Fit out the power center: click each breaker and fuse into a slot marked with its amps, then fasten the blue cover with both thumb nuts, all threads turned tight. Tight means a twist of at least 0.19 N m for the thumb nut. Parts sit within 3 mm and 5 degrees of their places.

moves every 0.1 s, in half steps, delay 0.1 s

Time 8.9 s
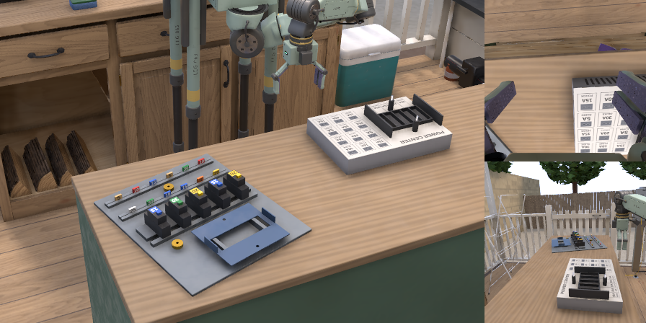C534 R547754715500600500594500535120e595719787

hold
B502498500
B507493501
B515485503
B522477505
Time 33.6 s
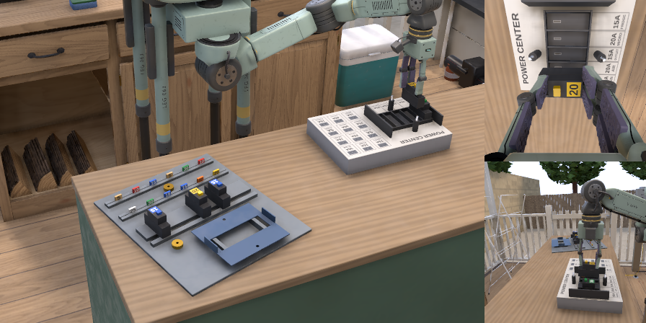C534 R627746708502600496459505591044e568720771

R500534497
R500518497
hold
hold
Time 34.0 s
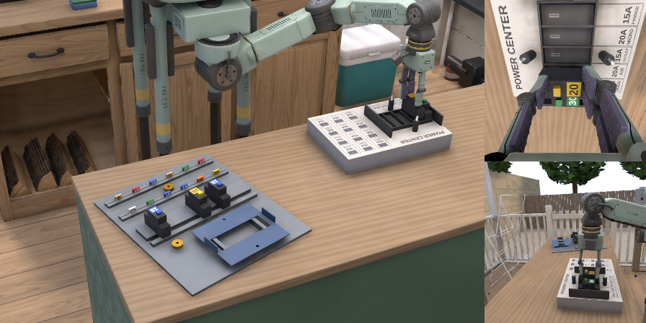C534 R628754708502600496459505591044e567721773

hold
R499500499
R497504500
R499506501
R500506503
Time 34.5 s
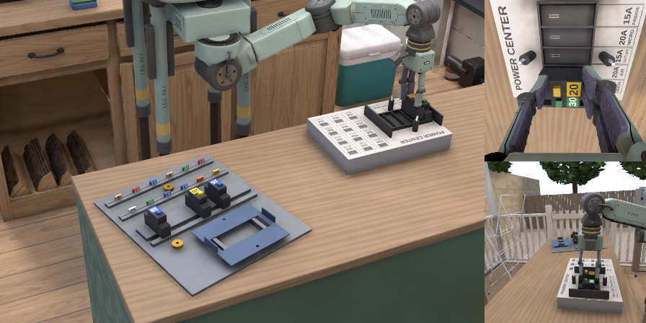C534 R628754708503600496459505591044e567721774

R500504503
R499504504
R499506501504500501500
R501508499507500504500
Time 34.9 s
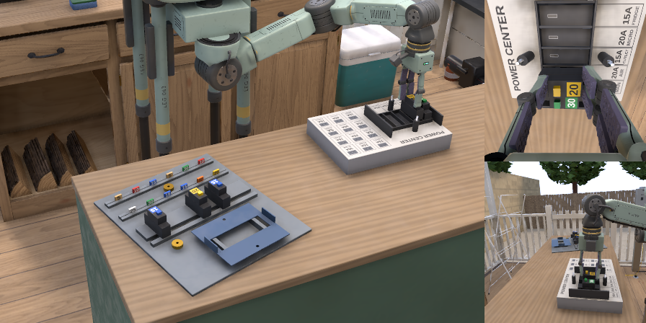C534 R627755709502600496459505591044e567721774

R503508494506500503500
R503510497
R501508499
hold
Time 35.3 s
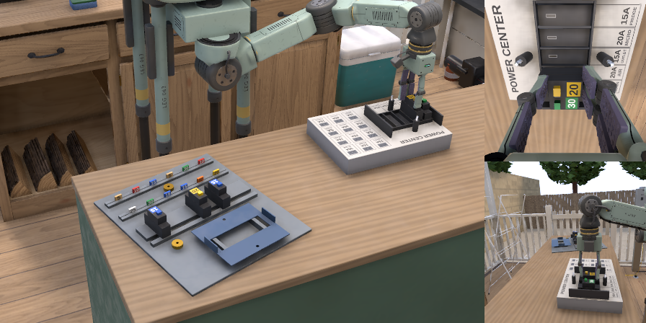C534 R628755708501600500459501591044e568721772

hold
R501502499494500497500
R503496500490500496500
R501498499
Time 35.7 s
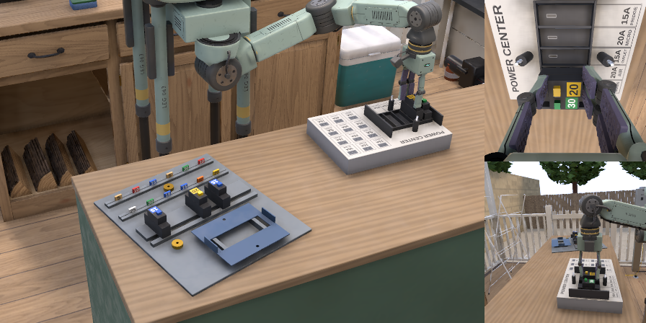C534 R628755708501600498459502591044e568721772

R500502500
R499502501
R499502504
R499502501504500501500
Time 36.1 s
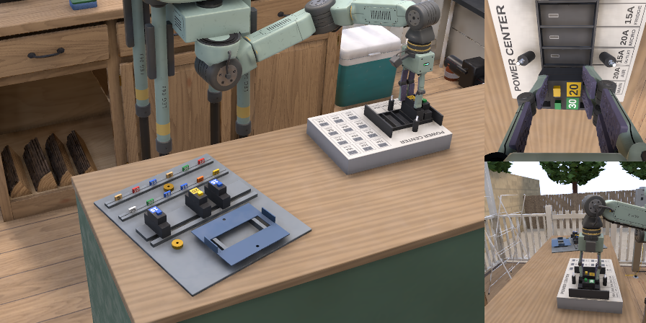C534 R628756709502600495459505591044e567722774

R500502497509500502500
R501504496
R503504497
hold
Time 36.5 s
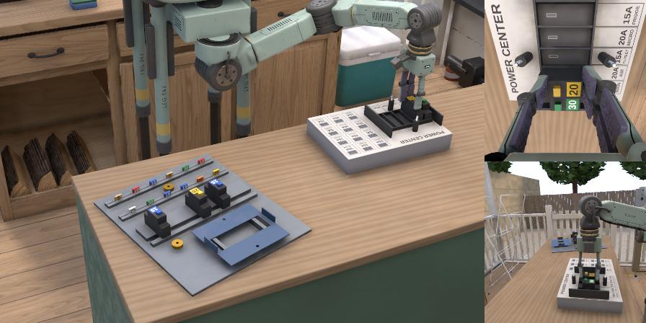C534 R628756708501600499459501591044e568721772

hold
hold
R500510500
R500520500
R501530499
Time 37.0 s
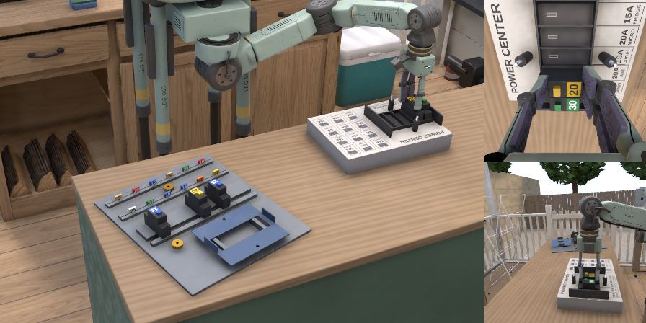C534 R628757708501600499459501591044e568721772

R501526499
R500528500
R501526499
R501512499
R501498499
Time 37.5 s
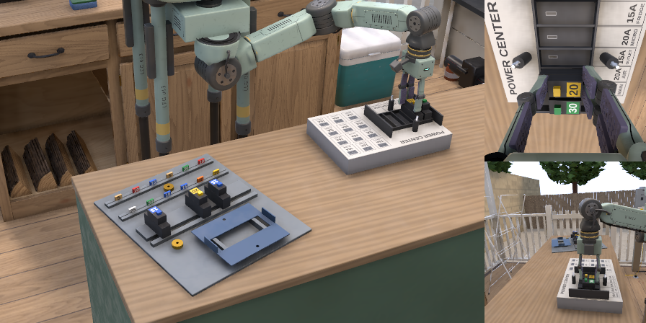C534 R628758708502600499459501591044e568722772

R500496500
hold
hold
R499496499500500503513
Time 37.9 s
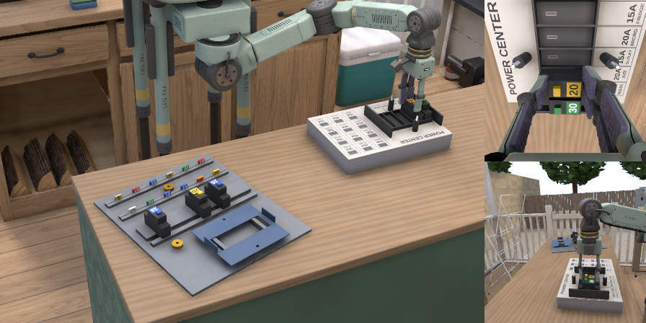C534 R628758708502600499459501591044e568722773

hold
hold
R500500500500500500500
hold
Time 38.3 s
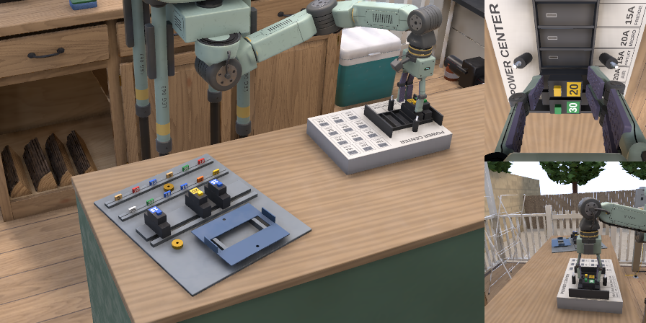C534 R628758708501600499459501591057e568722772

hold
R501490501
R500474500
R487458491
R461450475500498500500
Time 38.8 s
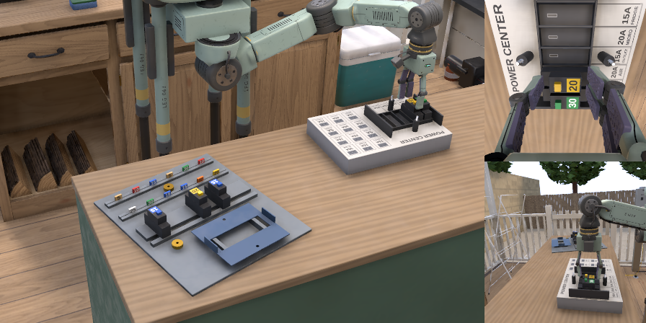C534 R628754708501600499459501591058e568721771

R435456459500496500500
R416474447500494500500
R406490440500494500500
R404498439501496501500
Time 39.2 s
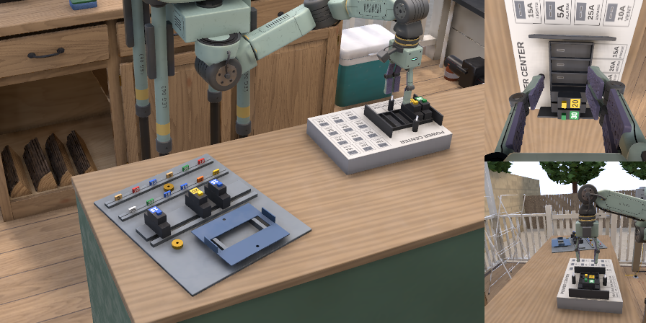C534 R613747699501600500456501590057e567716771

R404500439500496503500
R403500437499494501500e505496480
R403500437499494501500e507498474
R400500438499494501500e513502466
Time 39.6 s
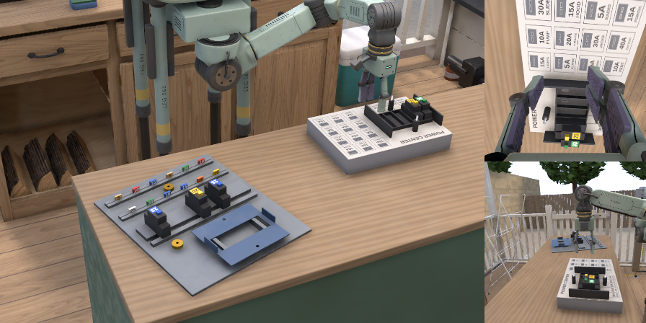C534 R594746686502600500453501588058e566713768

R404500439500494503500e513498460
R404502439e514498450
R404502439499496501500e508492447
R404502439499494501500e509494440
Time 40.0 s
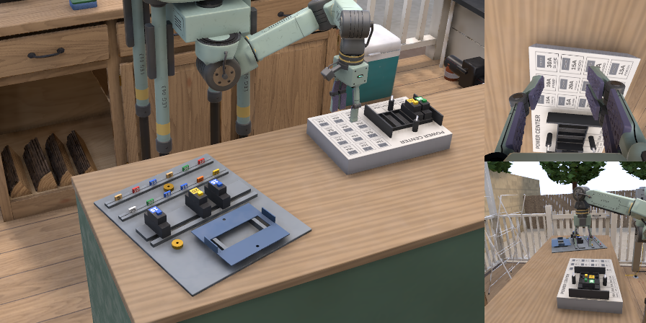C534 R574747673501600500450500587057e569713760

R401500436499494501500e506490432
R403500437500496500500
R401500439500496500500
R401500439499494501500
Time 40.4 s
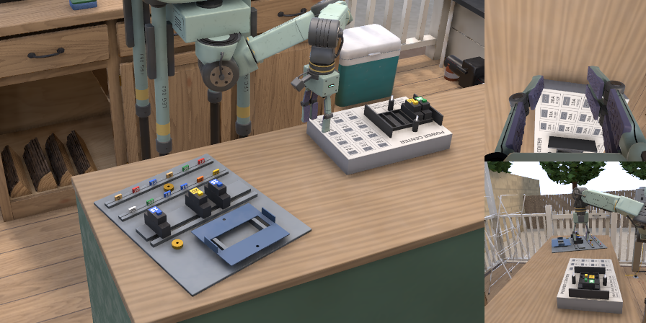C534 R553747659501600500446501584058e570710747

R406500440500494503500e497500415
R404500439499494501500e493504407
R404500436499496501500e490510401
R404500439499496501500e483508400
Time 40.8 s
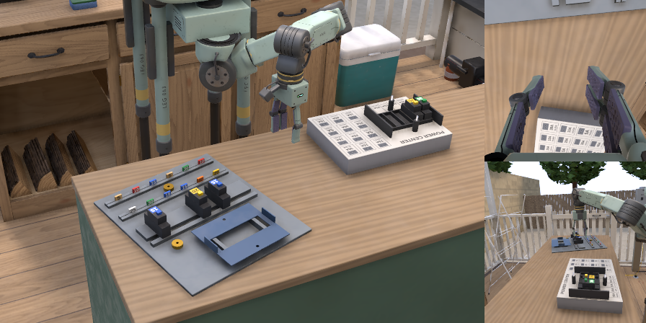C534 R533747646501600500443500582058e568707729

R404500439499494501500e472500403
R404500439499494501500e461490410
R403502437500494500500e458506401
R403506437e455512401
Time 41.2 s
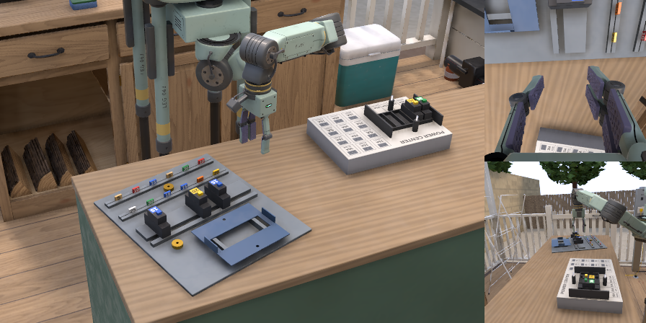C534 R513747633500600500440500580058e563707708

R410518441499496501500e453508416
R416530447497496500500
R435544459497496500500
R458554472
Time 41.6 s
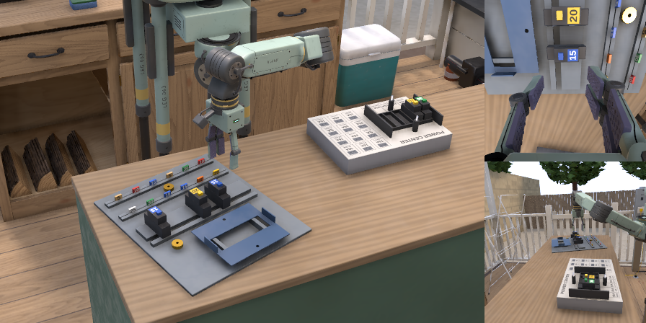C534 R495751621501600500437500578057e553709690

R481554485499498501500
R496540496
R500524500
R501510501
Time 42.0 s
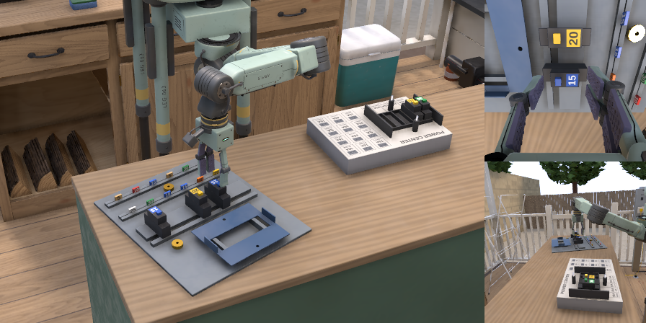C534 R491761618500600500436500577058e550712684

hold
hold
R500500500
R500506500
R501518499
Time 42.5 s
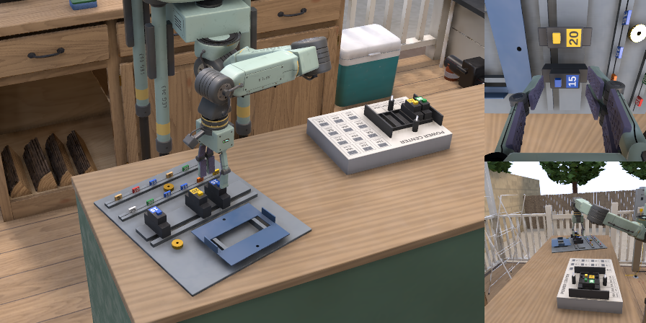C534 R491761618500600500436500577058e551713684

R501524499
R500526500
R500520500
R500514500
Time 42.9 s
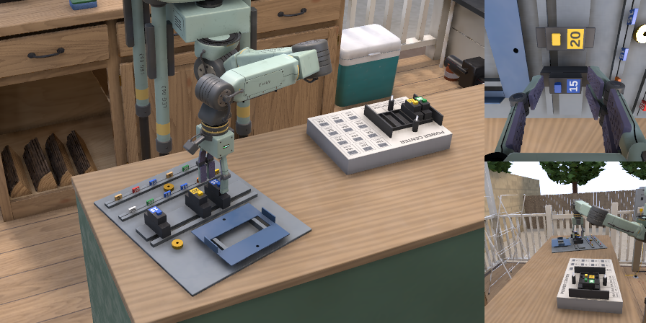C534 R491766618500600500436500577058e552715684

hold
R500502500
R500500500500500500460
R500500500500500500460
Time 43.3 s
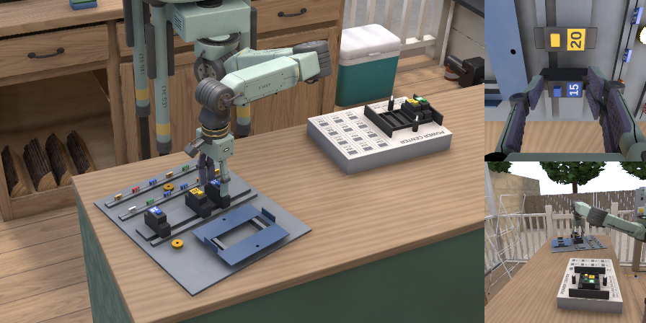C534 R491768618500600500436500577058e552715684

R500500500500500500460
R500500500500500500460
R500500500500500500490
R500500500500500500490
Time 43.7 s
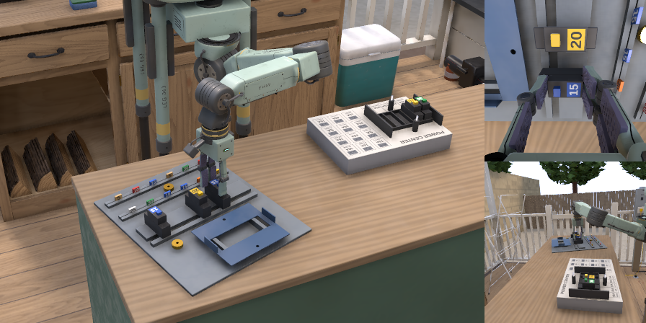C534 R491768618500600500436500577045e552715684

R500500500500500500490
hold
hold
hold
R500482500
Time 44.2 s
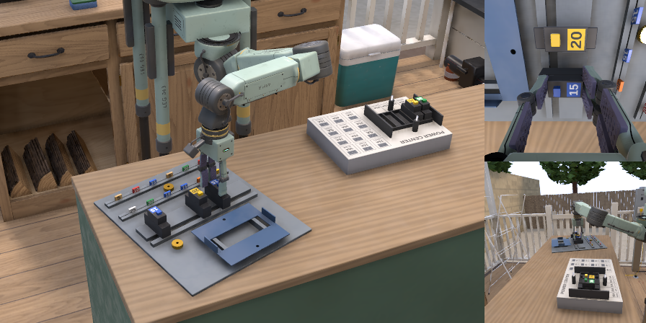C534 R491768618500600500436500577044e552715684

R501462501
R504434504
R514414508
R529408519500502500500
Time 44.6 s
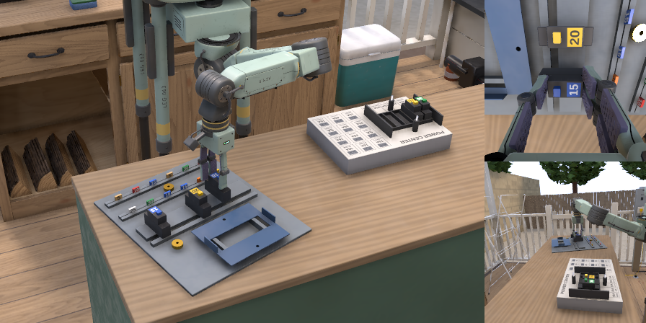C534 R491760618500600500436500577044e551712685

R545412531500504500500
R565432541500504500500
R580454552501504499500
R589478557501506499500
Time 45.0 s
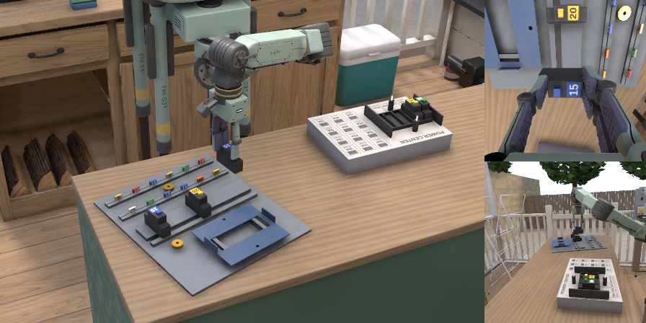C534 R500743624500600499438501578044e554706693

R592492560
R594500560500506500500
R596500561501506499500
R593500561501506499500
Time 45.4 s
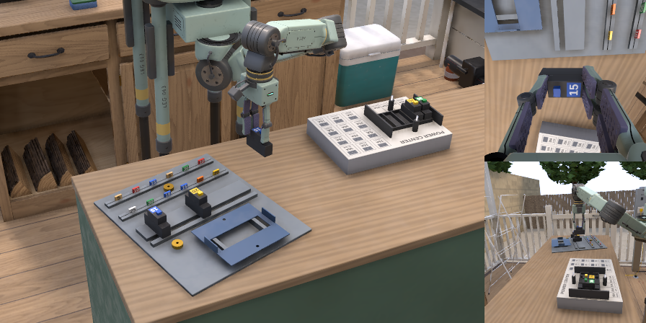C534 R519740637500600499441501581044e564709710

R592500560500504497500
R592500560499504499500e523514590
R593500561501506499500e514502594
R593500561501506499500e508502589
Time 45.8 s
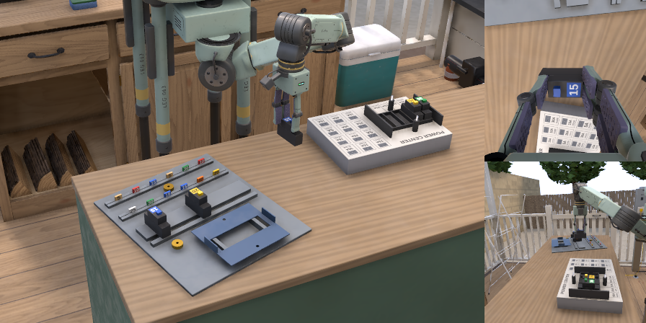C534 R538740650501600498444502583044e571714728

R594500560501506499500e499494592
R593500559499504499500e498500582
R592498560499504499500e499510572
R593500561499506499500e490500573
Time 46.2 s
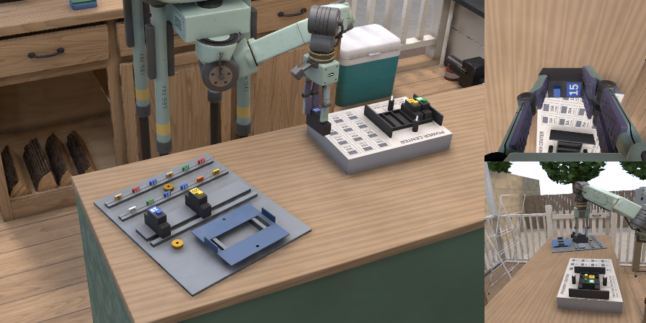C534 R558740663501600498448503585044e571714746

R592500560501506499500e486496566
R592498560501504499500e489504556
R593500559499504499500e484494553
R593500559499506499500e484494547
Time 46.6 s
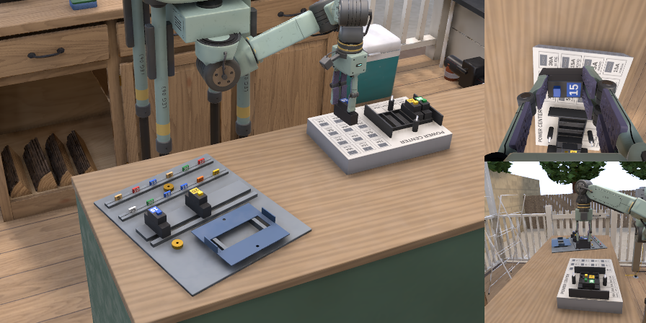C534 R577740676501600497451503587044e570715760

R592498560500506497500
R593498561500506497500
R593500561e487492526
R593502561500504500500e485486522
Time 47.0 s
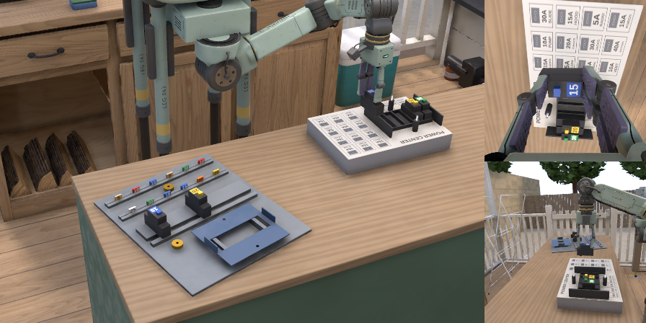C534 R596740689502600496455504589044e567716769

R590506559500506497500e495498514
R583520552500506497500
R573536545500504497500
R544548527
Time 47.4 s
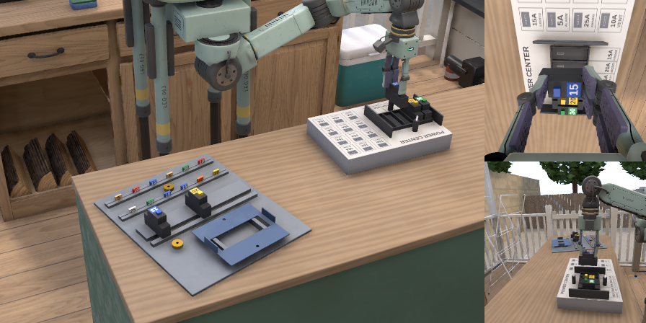C534 R615742702502600496458504591044e566716772

R517554508
R501548499
R500532497
R499516499
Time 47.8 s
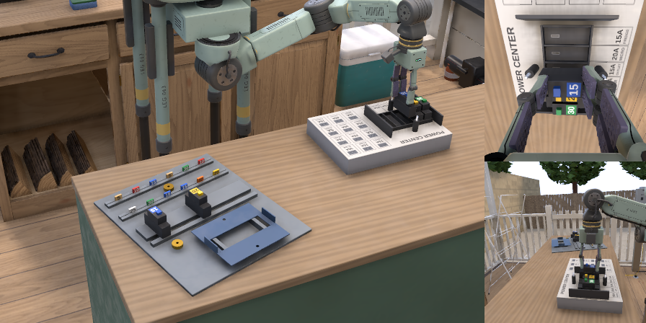C534 R621752706503600496459505591044e567722775

hold
hold
hold
R500502500
R500506500
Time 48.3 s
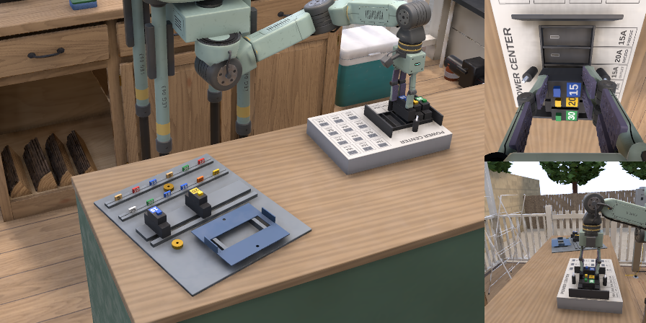C534 R621754705503600496459505591044e567723776

R500508500
R500508500
R500504503
R499502504
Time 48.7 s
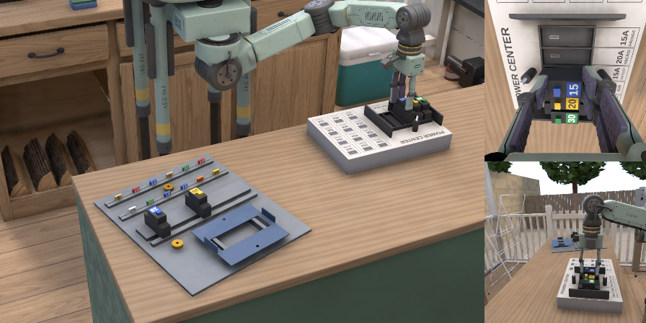C534 R621756705503600496459505591044e567724776

R499500501504500504500
R500502497509500505500
R501504496
R501504499
